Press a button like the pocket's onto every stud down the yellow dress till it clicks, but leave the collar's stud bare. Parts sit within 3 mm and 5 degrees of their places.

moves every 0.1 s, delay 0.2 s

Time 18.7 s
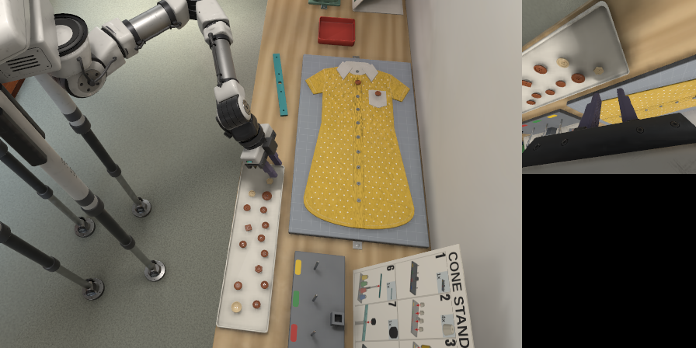C561 R509731379546587484534500594030e458667474

R473514466500505500500
R479515475500504500500
R487509484500503500500
R494505493
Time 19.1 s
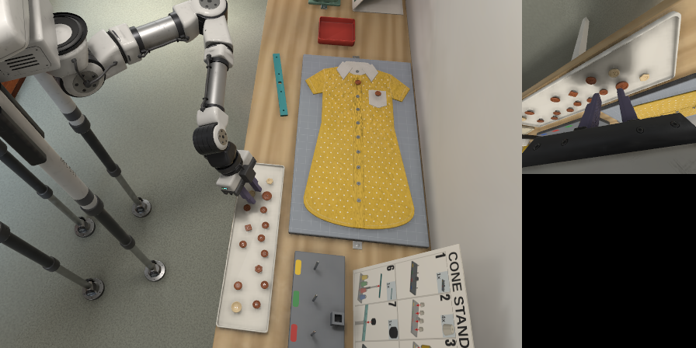C561 R495737362544588480542500591030e467671462

hold
R500500500
hold
R500502500
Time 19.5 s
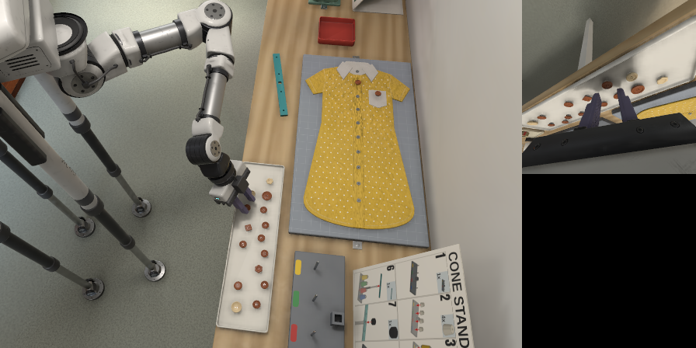C561 R492739357543588479544500590030e469674459

R500507500
R500511501
R500511500
R500508500
hold
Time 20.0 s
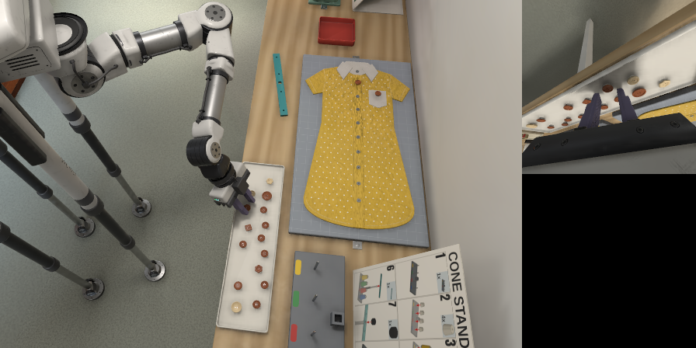C561 R492742357543588479544500590030e469675459

hold
hold
R500500500500500500470
hold
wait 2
